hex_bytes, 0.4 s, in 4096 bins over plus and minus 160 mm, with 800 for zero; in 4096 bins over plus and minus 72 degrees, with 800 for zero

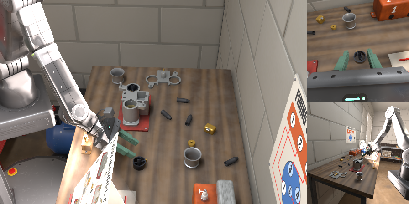R -65 947 842, 79 60 -11, -14 0 -99, 46. Base. Camera 1028, 0 67 75, 100 0 0

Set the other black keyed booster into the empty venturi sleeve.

73B8289658417FF7D195A800800800
